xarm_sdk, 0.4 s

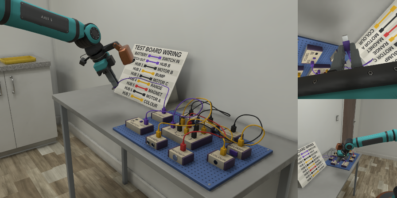R 676 -221 914, 35 -31 -88, 91 33 25, 14. Camera -285 -760 1199, 88 35 -31, 37 -93 0
arm.set_servo_cartesian([675.5, -221.4, 914.1, 164.3, 23.8, 103.5])
arm.set_gripper_position(106)

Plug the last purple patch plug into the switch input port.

arm.set_servo_cartesian([628.6, -261.6, 916.5, 165.8, 40.4, 116.7])
arm.set_gripper_position(0)
